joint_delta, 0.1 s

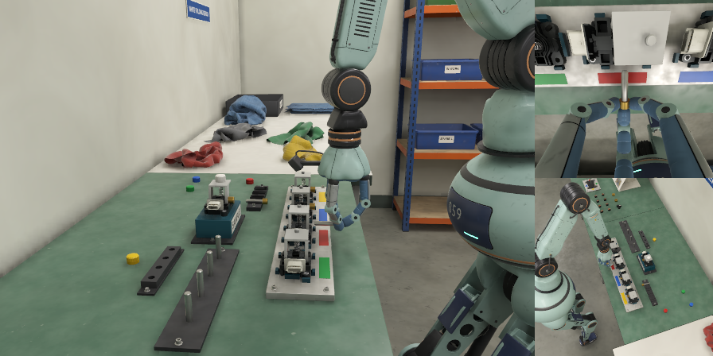R joints 0 27 135 1 11 135, 315 -2 43, -1 0 -100, -72 -70 1, 6, tips 0 -14 146, 13 8 146, -4 3 142. Torso joints 278. Base. Camera 576 793 364, -14 -95 -27, -99 15 -2

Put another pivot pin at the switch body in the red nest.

R501515500508483491494t500511495i490487492m503498498
